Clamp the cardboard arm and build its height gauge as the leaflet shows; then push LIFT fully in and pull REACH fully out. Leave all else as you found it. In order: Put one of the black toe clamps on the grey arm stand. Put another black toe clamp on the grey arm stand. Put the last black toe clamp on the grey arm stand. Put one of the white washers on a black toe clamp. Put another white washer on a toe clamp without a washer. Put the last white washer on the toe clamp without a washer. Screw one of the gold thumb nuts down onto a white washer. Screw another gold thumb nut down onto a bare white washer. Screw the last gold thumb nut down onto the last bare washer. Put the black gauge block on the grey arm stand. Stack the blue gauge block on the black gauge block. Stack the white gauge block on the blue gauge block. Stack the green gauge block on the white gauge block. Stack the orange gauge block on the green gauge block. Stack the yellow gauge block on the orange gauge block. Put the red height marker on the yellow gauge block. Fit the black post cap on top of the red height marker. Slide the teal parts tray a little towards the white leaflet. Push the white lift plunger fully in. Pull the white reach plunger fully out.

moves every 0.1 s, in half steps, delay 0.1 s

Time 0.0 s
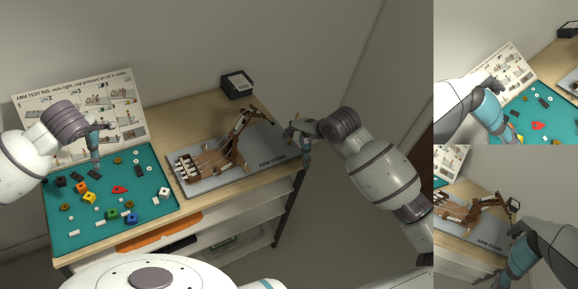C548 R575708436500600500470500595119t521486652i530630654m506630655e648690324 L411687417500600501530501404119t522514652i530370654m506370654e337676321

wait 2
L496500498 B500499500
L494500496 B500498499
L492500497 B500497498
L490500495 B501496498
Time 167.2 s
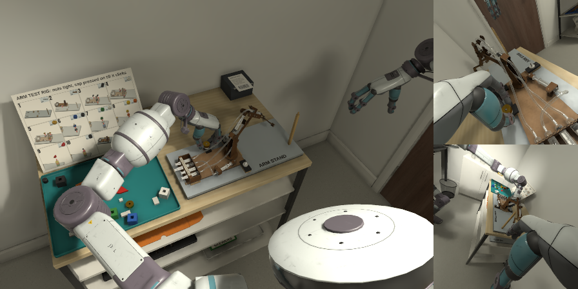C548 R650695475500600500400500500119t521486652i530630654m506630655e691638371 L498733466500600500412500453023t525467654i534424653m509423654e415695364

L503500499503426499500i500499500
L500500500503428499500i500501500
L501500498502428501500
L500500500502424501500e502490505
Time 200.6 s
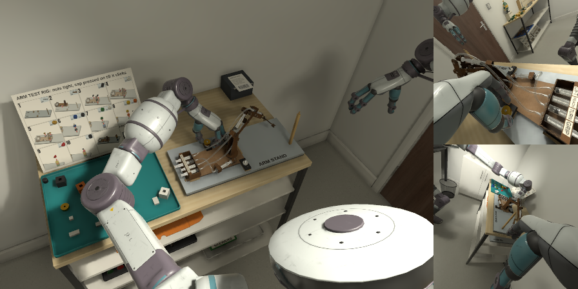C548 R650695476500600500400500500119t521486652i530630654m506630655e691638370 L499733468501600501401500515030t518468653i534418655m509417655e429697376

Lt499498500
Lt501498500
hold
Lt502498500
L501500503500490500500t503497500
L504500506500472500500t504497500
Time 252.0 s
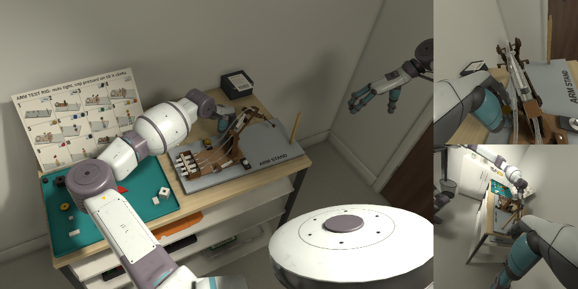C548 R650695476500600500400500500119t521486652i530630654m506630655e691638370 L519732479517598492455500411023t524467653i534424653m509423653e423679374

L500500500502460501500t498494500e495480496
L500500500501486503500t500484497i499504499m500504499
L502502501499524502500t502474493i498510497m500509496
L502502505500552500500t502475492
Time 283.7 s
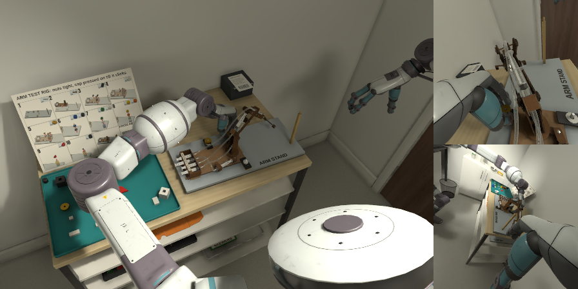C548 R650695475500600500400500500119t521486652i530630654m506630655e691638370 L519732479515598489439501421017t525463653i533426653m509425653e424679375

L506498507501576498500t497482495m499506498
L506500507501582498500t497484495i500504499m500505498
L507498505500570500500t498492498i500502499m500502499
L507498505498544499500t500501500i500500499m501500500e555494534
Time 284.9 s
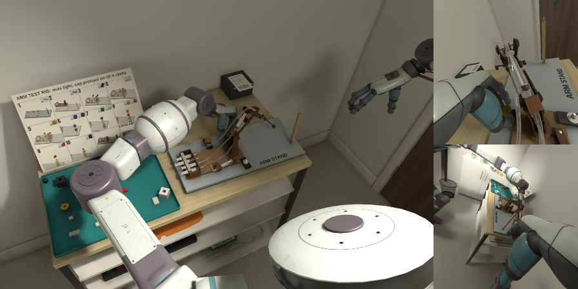C548 R650695476500600500400500500119t521486652i530630654m506630655e691638370 L519732480516598490448500415023t524467653i533423653m509423653e425682375

L499500497503448499500t497500500i501498502m500500501
L500498500502464501500i500501501
L500500500500498500500t500492498i499502499m500502499
L501500503500536500500t501482496i499505498m500506498
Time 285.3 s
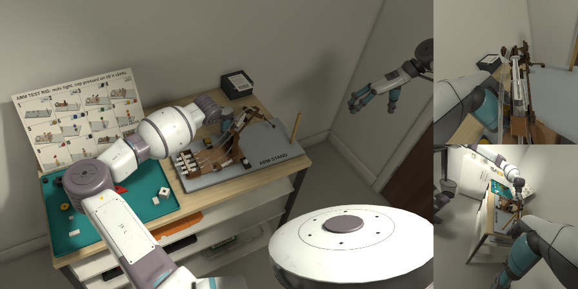C548 R650695475500600500400500500119t521486652i530630654m506630655e691638371 L519732479519598497477501403024t521467653i534422654m509422654e421677373

L500502504500556500500t502475493i499508497m500509496e510512508
L502500505500562500500t502474492i499508497m499509496
L504498506500566500500t500476492m499509496
L504498506500568500500i499507498m499510496
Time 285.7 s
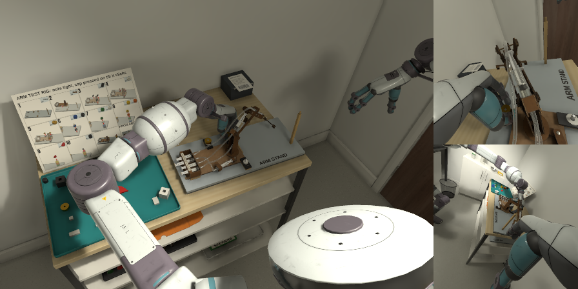C548 R650695475500600500400500500119t521486652i530630654m506630655e691638371 L519732479515598490441501420017t524462652i533425653m508425653e423680374

L505498509500572500500t498479493i499506499m500508497
L506498507500580500500t497480494i499505499e576520553
L508498508499576497500t498487497i499503499m500504499e581508551
L508498506499552497500t499498499i500501499m500501499
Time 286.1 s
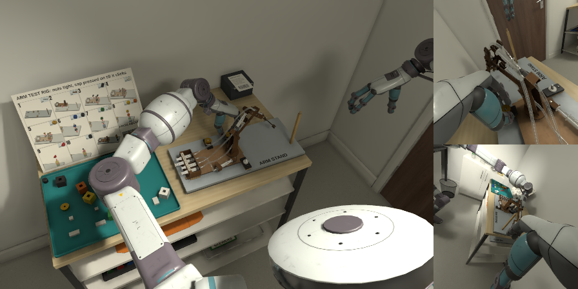C548 R650695475500600500400500500119t521486652i530630654m506630655e691638370 L519732479507598484407501463017t525462653i533425653m508425653e434686382

L507498505500528500500t499500500i500499500m500499500
Lt499499499m500498500
Lt499499499i500498500m500498500
Lt499498499
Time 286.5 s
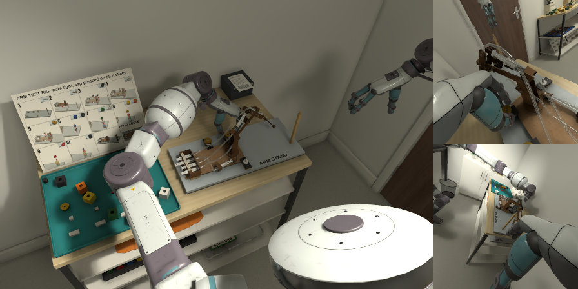C548 R650695475500600500400500500119t521486652i530630654m506630655e691638371 L519732480504598483402501480021t526466653i533424653m508425653e443687387

Li500499500m500499500
L501498503500488500500t498496499i500501500
L499498502500454500500
L497498501500428500500t498495499e426488454
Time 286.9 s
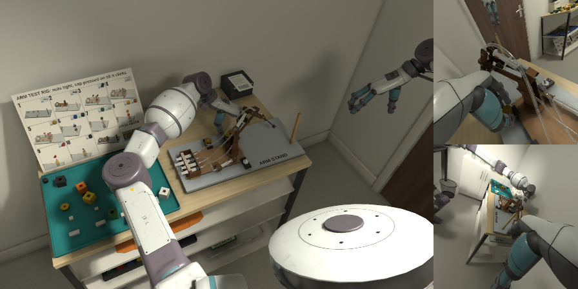C548 R650695476500600500400500500119t521486652i530630654m506630655e691638370 L520732480505598483404500472023t526467653i533424653m508424653e442687387

L498498499501422498500t499494499
L502498496502426496500t500494499e438470457
L502500496503432499500t502493499
L502500496503434499500t502493499
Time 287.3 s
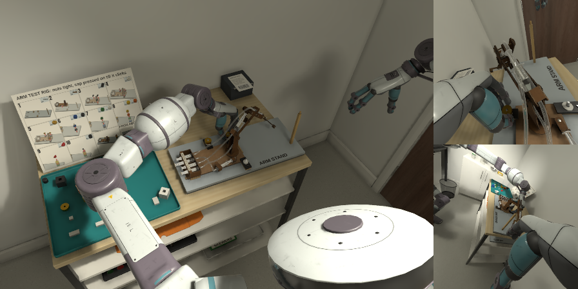C548 R650695475500600500400500500119t521486652i530630654m506630655e691638371 L519732480514598488434500425022t522467653i533424653m508424653e427682377

L502500496503436499500t503492499
L501500498501444498500t499498500i501497502m501499502e489470491
L502500501500460500500t499497499i500496501m501498501
L501500503502486501500t500486497i499502500m500503499
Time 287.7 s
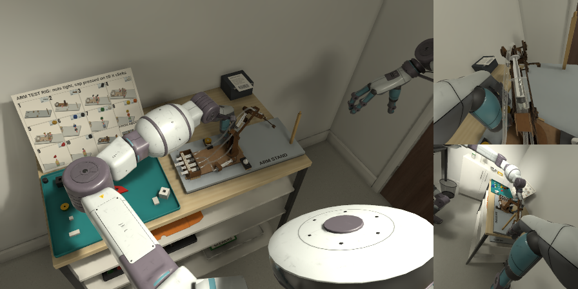C548 R650695475500600500400500500119t521486652i530630654m506630655e691638370 L519732479520598495473501404023t522466653i534422654m509423654e422676373

L503500503502524501500t502475493i498509497m499509496
L500502504499552502500t503472492i499511497m499510496
L501500507500562500500m500510497
L503500508500564500500t500477493i500505498m500509497
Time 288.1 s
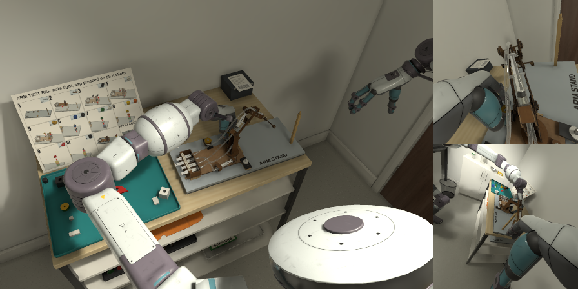C548 R650695475500600500400500500119t521486652i530630654m506630655e691638370 L519732479517598492453501412017t523463653i533427653m508425653e422677373

L505500509500568500500t499480494i499504499m500507498e542552530
L505500509500574500500t498482495i499503500m500505498e559552542
L507500509500582500500t498484495i500501500m500504498e576534551
L508500508500580500500t498490497m500502499e586516555
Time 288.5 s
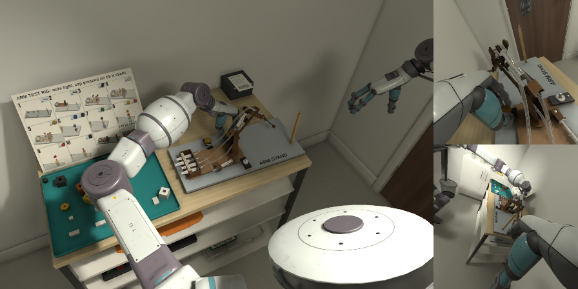C548 R650695475500600500400500500119t521486652i530630654m506630655e691638370 L519732479510598485415501447017t524464653i533426653m508425653e430686379

L508500508498556499500t499497499i500501499m500501499e569504542
L506500507498524499500t499500500i500500499m499500500
L501500503500476500500t499499500i500499500m500499500
L497500501500436500500t498499500i500499500m500498501
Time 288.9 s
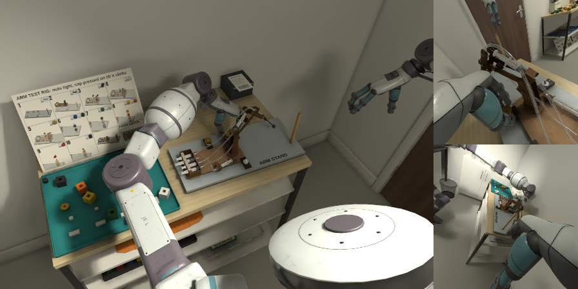C548 R650695476500600500400500500119t521486652i530630654m506630655e691638371 L520732480506598483404501473021t525467654i533426653m508426653e442688387

L496500498500422500500i500498500m500498500e425482452
L497500497501424498500t500499499i499498500m500497500
L500500496501430498500
L502502496501434498500e462466471
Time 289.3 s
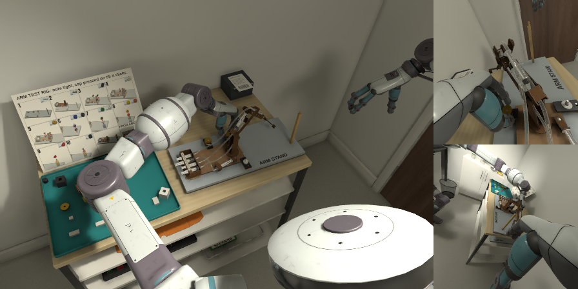C548 R650695475500600500400500500119t521486652i530630654m506630655e691638371 L519732480514598488433500426024t523468654i533424653m508423653e428685378

L501500498503436499500t501498499
L497498497502440501500t498498500i501497502m501499502
L499500497500456500500t498499500m501498502
L500500500500480500500t499491499i501499501m500501500
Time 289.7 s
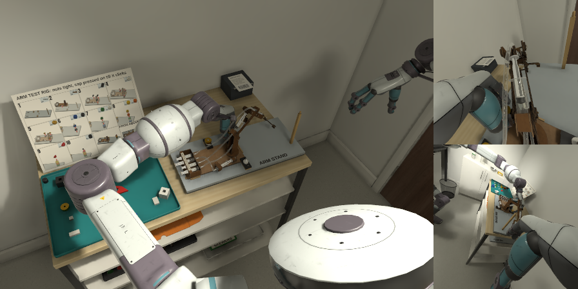C548 R650695475500600500400500500119t521486652i530630654m506630655e691638371 L519732480519598495472501404025t523467653i533422654m509421654e422678373

L501502503502518501500t501481496i499506498m500506497
L501502503502548501500t502472491i499511496m499511495e505508504
L500500506500560500500t502475492i499509497
L502500510500564500500t500480494i500505499m500508497
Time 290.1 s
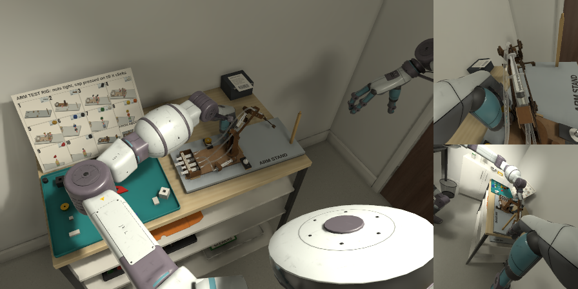C548 R650695475500600500400500500119t521486652i530630654m506630655e691638371 L519732479517598493456501410017t523462653i533426653m508423653e422679373

L505500509500566500500
L505500509500570500500t497481494i499504499m500506498
L505500509498576499500t497483495i499502499m500505499e567522547
L508500508498580499500t497486496m500504499e583512556
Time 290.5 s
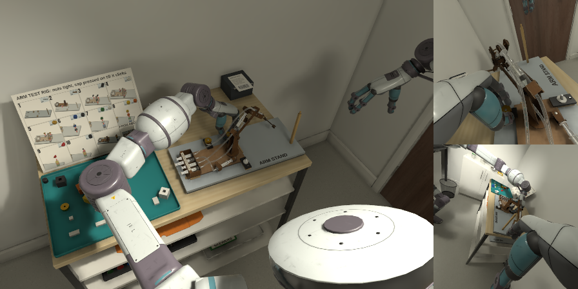C548 R650695475500600500400500500119t521486652i530630654m506630655e691638370 L519732479511598486418501443017t525463653i533426653m509425653e429685378

L508498508500564500500t499494499i500501500m500502500e574506546
L506498507500538500500t500501500i500501500m500500499e549500529
L502500505498490499500i501500500m500499500e496496498
L499500502498444499500i500499500m500498500
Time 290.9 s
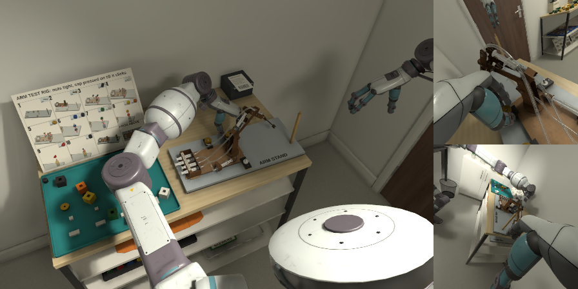C548 R650695476500600500400500500119t521486652i530630654m506630655e691638371 L520732480505598483403501476020t527466654i533426653m509425653e442687387

L496498498500424500500t498498499i500498500m500498500
L497500497501424498500t499498499i500498500m500498500e429476451
L499500497501428498500
L502500496503432499500m500499500
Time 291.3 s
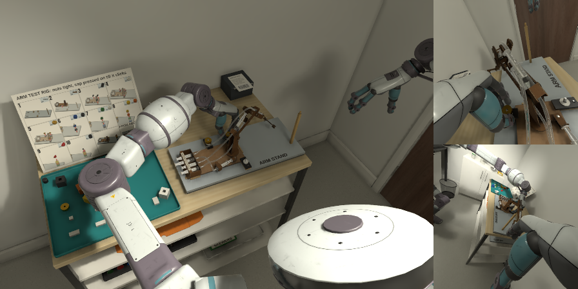C548 R650695475500600500400500500119t521486652i530630654m506630655e691638371 L519732480514598487429500429024t524467653i534424653m509423653e429684379

L502500496503434499500t501497500
L499500497500438500500t497499500i500497501m500498501
L499500497500452500500t497498500m500497501e490474492
L500500500502470501500t498490498i499501500m500502500
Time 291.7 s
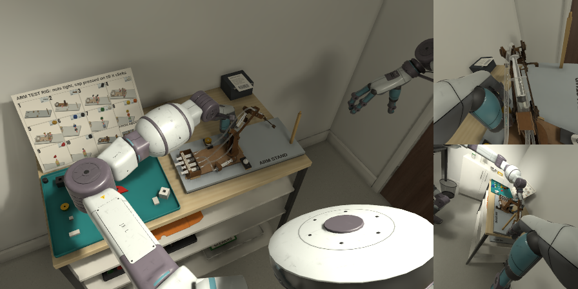C548 R650695475500600500400500500119t521486652i530630654m506630655e691638370 L519732480519598495470501405025t523467653i534422654m509421653e422677373

L499500502502506501500t501480495i499508498m500508498
L501500503500540500500t503470490i498513496m499513495
L500500506500558500500t503473491i499510497m499510496
L501500507500564500500t501480494i499505499m500508497
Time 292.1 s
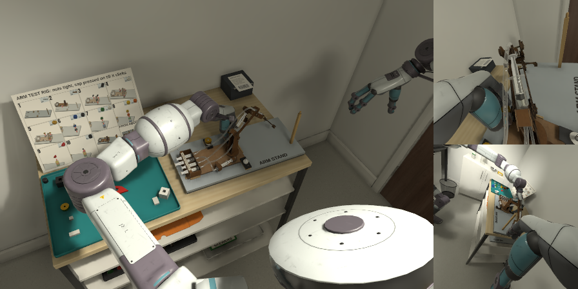C548 R650695475500600500400500500119t521486652i530630654m506630655e691638370 L519732479518598493459501409017t523463653i533427653m508424653e422677373

L503500508500566500500t499481494m500507498e531528524
L505500509500568500500t498482495m500506499
L506500507500574500500t497484496i500503499m500504499
L506500507498582499500t497486496i500502499m500503499e581522555
